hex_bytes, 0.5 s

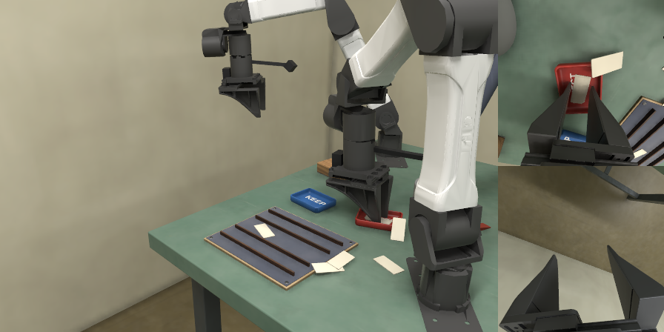R 24 297 1165, 4 100 -1, -19 0 -98, 75. L 237 395 743, 5 100 -4, -61 0 -79, 29. Camera 1212, -1 37 93, 100 2 0

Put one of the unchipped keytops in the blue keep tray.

8008008008008008000008108126AF7EB81D8C48FC
